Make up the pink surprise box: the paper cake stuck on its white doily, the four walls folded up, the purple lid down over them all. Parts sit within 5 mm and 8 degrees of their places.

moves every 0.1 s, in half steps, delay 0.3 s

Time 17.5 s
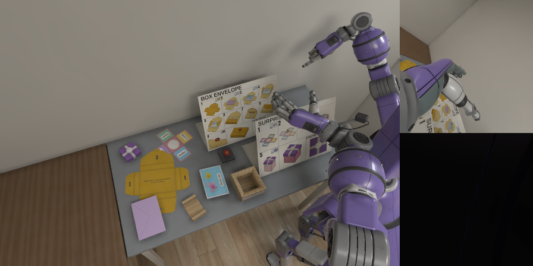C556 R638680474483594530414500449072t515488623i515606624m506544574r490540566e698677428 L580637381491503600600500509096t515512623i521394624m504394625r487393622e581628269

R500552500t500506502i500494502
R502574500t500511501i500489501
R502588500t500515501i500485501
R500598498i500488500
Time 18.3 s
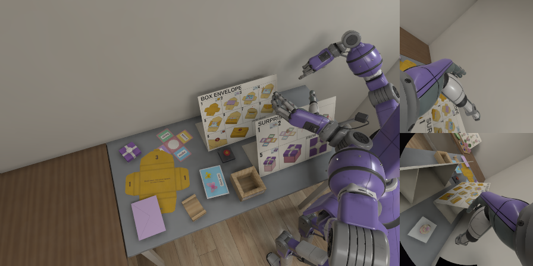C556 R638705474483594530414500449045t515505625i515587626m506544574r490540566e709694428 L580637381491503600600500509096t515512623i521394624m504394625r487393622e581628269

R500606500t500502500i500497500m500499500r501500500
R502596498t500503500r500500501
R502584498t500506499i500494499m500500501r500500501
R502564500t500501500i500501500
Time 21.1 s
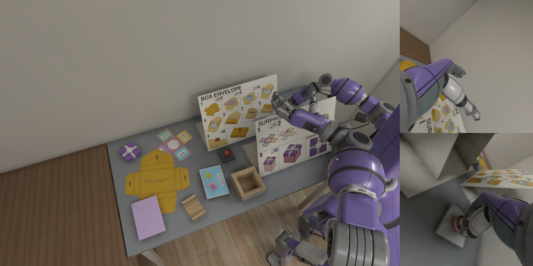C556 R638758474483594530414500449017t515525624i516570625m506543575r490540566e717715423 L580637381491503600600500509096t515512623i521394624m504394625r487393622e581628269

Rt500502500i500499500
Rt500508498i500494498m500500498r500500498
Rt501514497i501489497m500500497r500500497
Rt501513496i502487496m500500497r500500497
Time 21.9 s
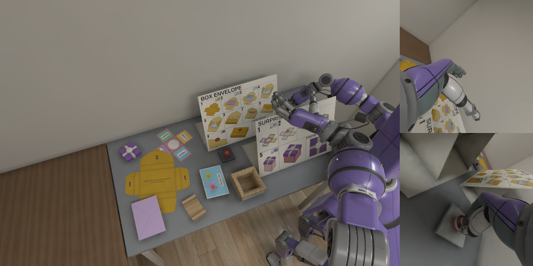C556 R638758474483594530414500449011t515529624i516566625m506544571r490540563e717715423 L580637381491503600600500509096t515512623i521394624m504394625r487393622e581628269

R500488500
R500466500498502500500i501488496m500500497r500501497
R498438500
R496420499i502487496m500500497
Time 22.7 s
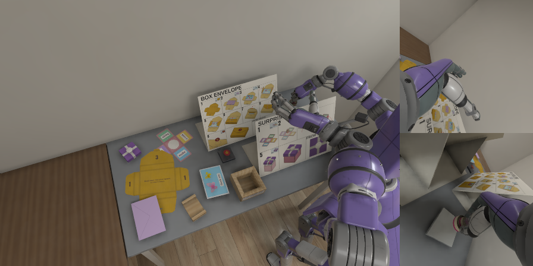C556 R637741473483594529413500450011t515529624i515566625m507544564r490541557e716709425 L580637381491503600600500509096t515512623i521394624m504394625r487393622e581628269

R453408482500502500500
R447408481500502500500
R441410480500502500500
R439416477500502500500
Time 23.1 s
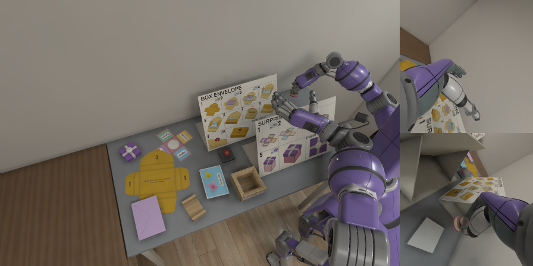C556 R630723471483594529413500451012t515529624i515566625m507545563r490542556e711703427 L580637381491503600600500509096t515512623i521394624m504394625r487393622e581628269

R435418476500502500500
R439426477e441448500
R443432480502502500500
R455444482
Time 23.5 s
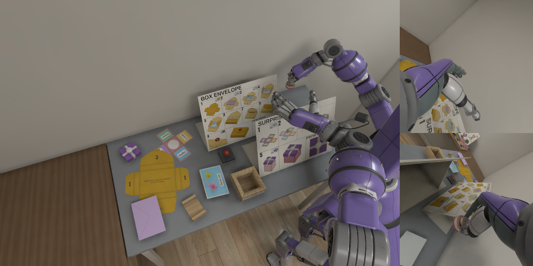C556 R618704466484594529412500452012t515529624i515566625m507545563r490542556e699694430 L580637381491503600600500509096t515512623i521394624m504394625r487393622e581628269

R468462487
R485482495
hold
hold
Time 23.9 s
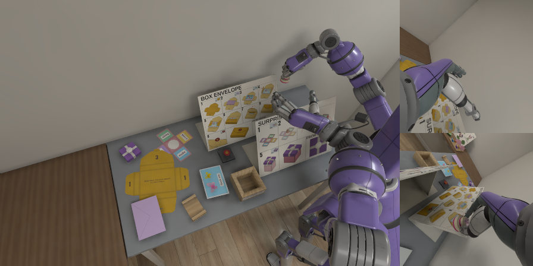C556 R607690462484594530411500453012t515529624i515566625m507545563r490542556e686684429 L580637381491503600600500509096t515512623i521394624m504394625r487393622e581628270

hold
hold
B500502499
B501505499
B501507498
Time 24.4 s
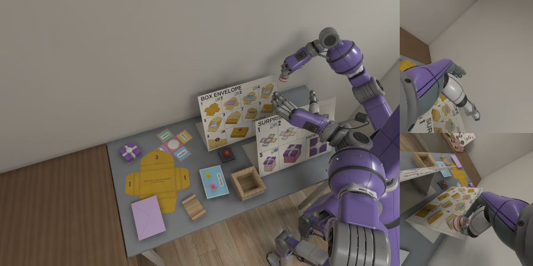C556 R606689462484594530411500454012t515529624i515566625m507545563r490542556e684683429 L580637381491503600600500509096t515512623i521394624m504394625r487393622e581628269

B501510497
B502512497
B502514496
B502516495
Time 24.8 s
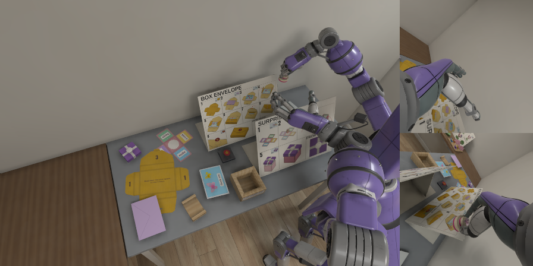C556 R604689461484594530411500454012t515529624i515566625m507545563r490542556e683683428 L578637381492503600600500508096t515512623i521394624m504394625r487393622e578628269

B502519495
B503521495
B504523494
B504524493
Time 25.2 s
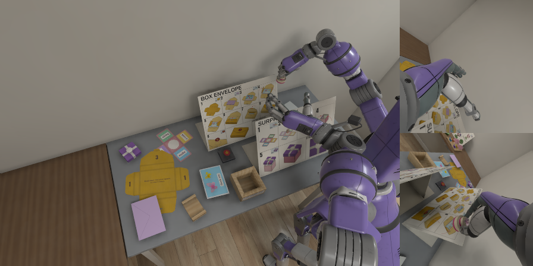C556 R601689460485594530411500455012t515529624i515566625m507545563r490542556e680683425 L574637379493503600600500507096t515512623i521394624m504394625r487393622e574628267

B504526492
B504528492
B504531491
B504532491
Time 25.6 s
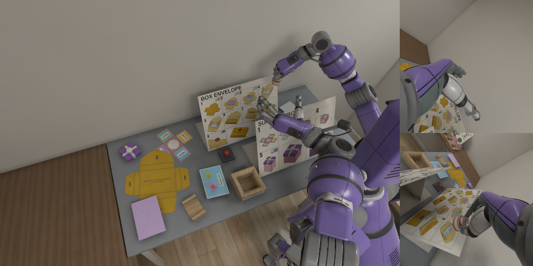C556 R594689456485594531410500457012t515529624i515566625m507545563r490542556e671683419 L565637376495503600600500505096t515512623i521394624m504394625r487393622e562628264

B505533490
B505534490
B505536490
B505538490
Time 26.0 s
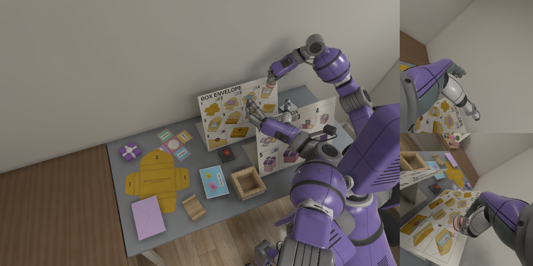C556 R586689451486594531409500459012t515529624i515566625m507545563r490542556e662683413 L555637372497503600600500503096t515512623i521394624m504394625r487393622e548628260

B506538489
B506539489
B506540489
B505539489
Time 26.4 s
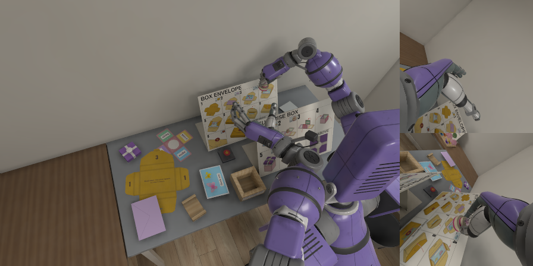C556 R577689446487594532408500462012t515529624i515566625m507545563r490542556e651683405 L543637368500503600600500500096t515512623i521394624m504394625r487393622e533628257

B506541488
B506541488
B506540489
B506540489
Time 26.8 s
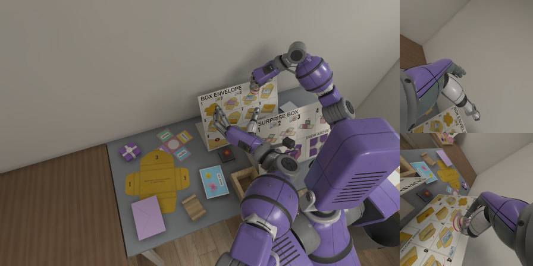C556 R566689442488594532406500465012t515529624i515566625m507545563r490542556e639683398 L530637365504503600600500496096t515512623i521394624m504394625r487393622e515628253

B506541489
B506541488
B506541488
B505539489
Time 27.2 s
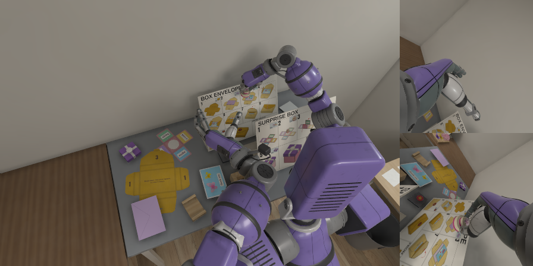C556 R556689438489594532405500468012t515529624i515566625m507545563r490542556e629683393 L518637362507503600600500493096t515512623i521394624m504394625r487393622e502628251

B505538489
B505537490
Rt502513497r500501500 B506537490
B505536490
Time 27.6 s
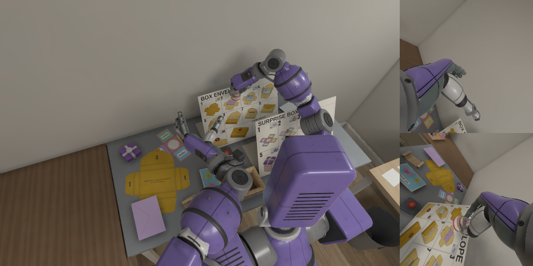C556 R545689433490594533404500471012t515529624i515566625m507545563r490542556e616683386 L504637359510503599599500490096t515512623i521394624m504394625r487393622e484628249

B505534490
B505533490
B505531491
B504529492
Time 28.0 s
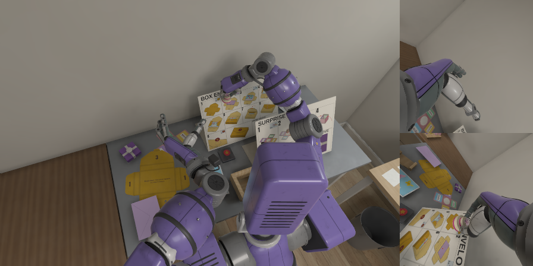C556 R535689430491594533403500474012t515529624i515566625m507545563r490543556e604683380 L491637356513503599599500487096t515512623i521394624m504394625r487393622e469628247

B504528492
B504527493
B503524493
B503522494
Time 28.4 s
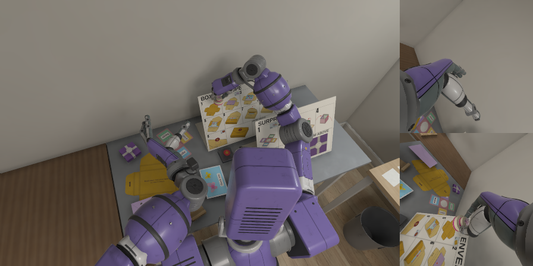C556 R526689427492594533403500477012t515529624i515566625m507545563r490543556e594683375 L481637355516503599599500484096t515512623i521394624m504394625r487393622e455628246

B503520494
B502518495
B502516495
B502514496
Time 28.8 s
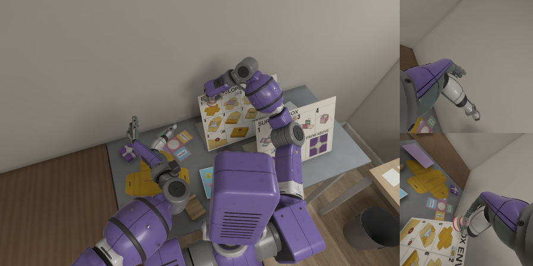C556 R519689425493594533402500479012t515529624i515566625m507545563r490543556e586683372 L472637354518503598598500482096t515512623i521394624m504394625r487393622e444628246

B502511497
B501509498
B501507498
hold
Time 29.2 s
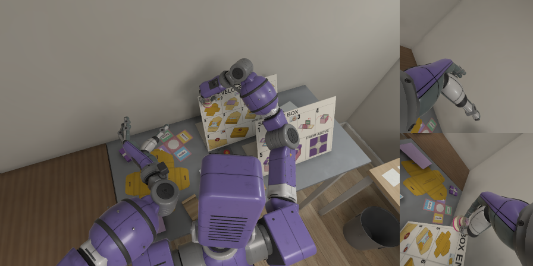C556 R514689423493594533402500480012t515529624i515566625m507545563r490543556e580683369 L466637353520503598598500480096t515512623i521394624m504394625r487393622e436628246

hold
hold
hold
hold
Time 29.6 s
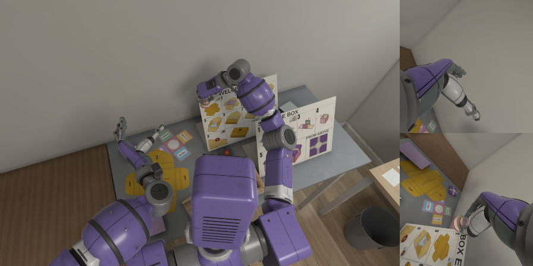C556 R512689423494594533402500481012t515529624i515566625m507545563r490543556e578683369 L464637353520503598598500480096t515512623i521394624m504394625r487393622e434628245

hold
R486520497
R472542496
R457562494
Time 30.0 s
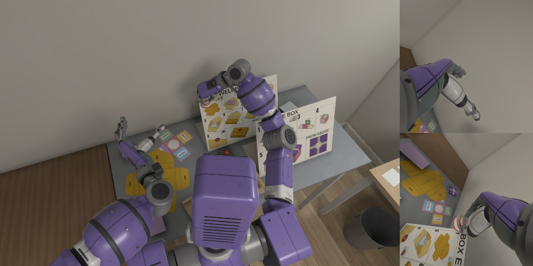C556 R512689423493594533402500481012t515529624i515566625m507545563r490543556e578683369 L464637353520503598598500480096t515512623i521394624m504394625r487393622e434628246

R449572492
R443580491
R441586489500502500500
R439588489e482542502
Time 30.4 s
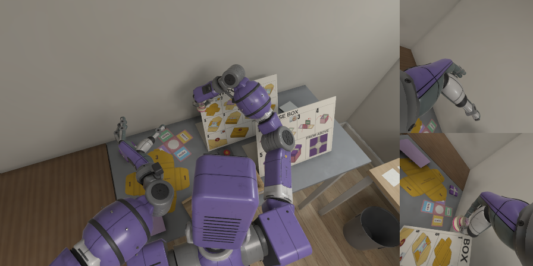C556 R507697422494594533402500481012t515529624i515566625m507545563r490543556e578687370 L464637353520503598598500480096t515512623i521394624m504394625r487393622e434628246

R437588489e478542500
R437590489e474544498
R439592489500500502500e470542499
R443590491
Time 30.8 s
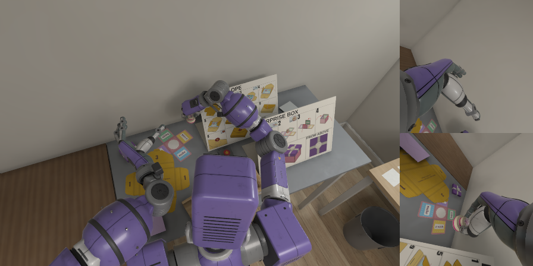C556 R495715420494594533402501482012t515529624i515566625m507545563r490543556e574697371 L464637353520503598598500480096t515512623i521394624m504394625r487393622e434628246

R445588491
R451582492502502500500
R461572495
R478560496
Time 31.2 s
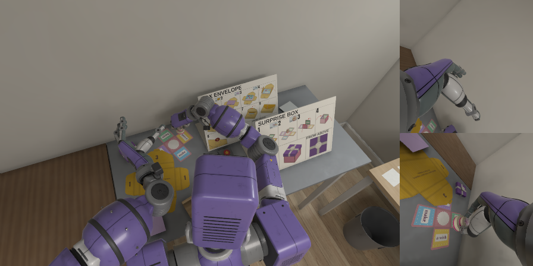C556 R481734418494594533402500482012t515529624i515566625m507545563r490543556e567706370 L464637353520503598598500480096t515512623i521394624m504394625r487393622e434627246

R490544497
R496526498
hold
hold
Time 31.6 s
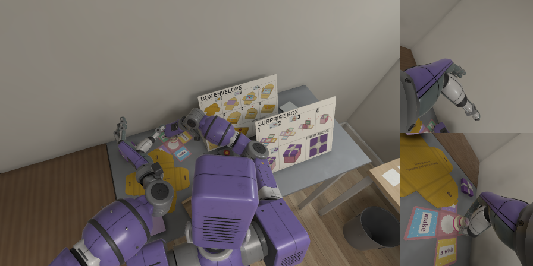C556 R473751417494594534401500483012t515529624i515566625m507545563r490543556e560714368 L464637353520503598598500480096t515512623i521394624m504394625r487393622e434627246

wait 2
R500510500
R500520500
R500526500
R500522500
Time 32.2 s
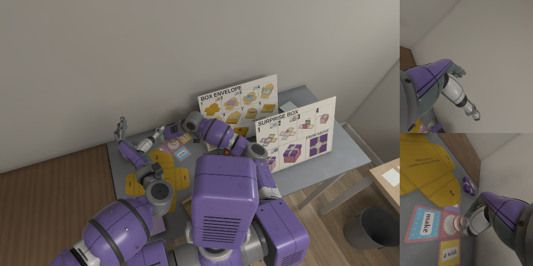C556 R473753417494594534401500483012t515529624i515566625m507545563r490543556e560715368 L464637353520503598598500480096t515512623i521394624m504394625r487393622e434627246

R498520500
R498518500
R500516500
R500512500
